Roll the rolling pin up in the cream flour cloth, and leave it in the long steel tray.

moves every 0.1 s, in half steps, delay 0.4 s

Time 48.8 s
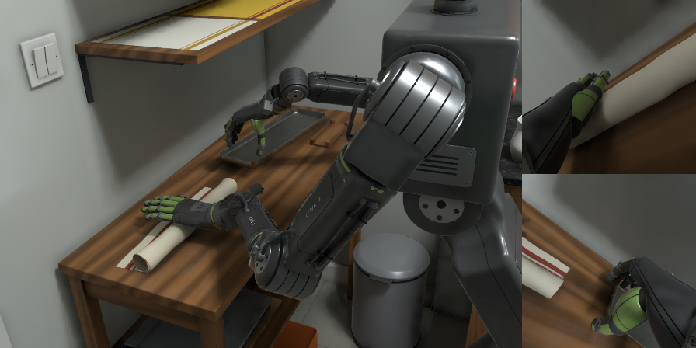C528 R481646565484598508412482545068t515505625i521588626m504588625r488589622l473591608e584616561 L443677514458587527579550463030t555397576i527357597m504347602r482355598l460377585e501630419

L554478469t501500498e513518456
L575490460t498499499e523524446
L588498456t500500499e535526447
L581504460e536522454
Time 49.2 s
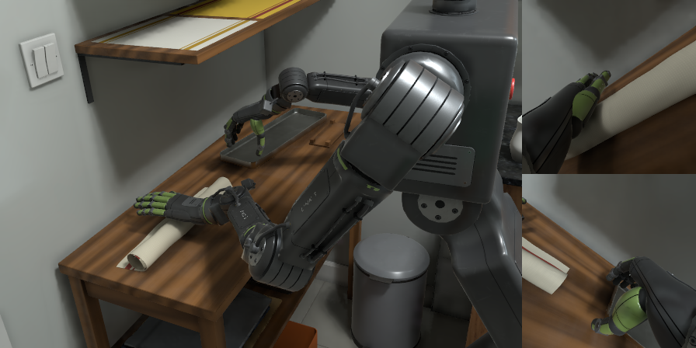C528 R480646565484598508412483545068t515505625i521588626m504588625r488589622l473591608e584616561 L442673514458587526579549463030t556397576i527357597m504347602r482355598l460377585e500630418

L561504468e529514466
L538502479e517508480
L516500490
hold
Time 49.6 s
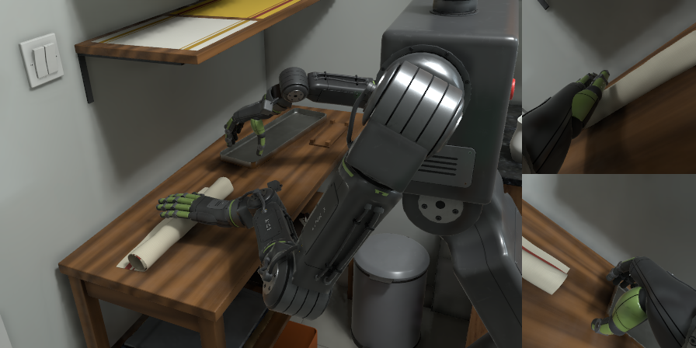C528 R481646565484598508412482545068t515505625i521588626m504588625r488589622l473591608e584616561 L459673505458587527579550463030t555396575i527357597m504347602r482355598l460377585e507635407

hold
L501498499
hold
hold
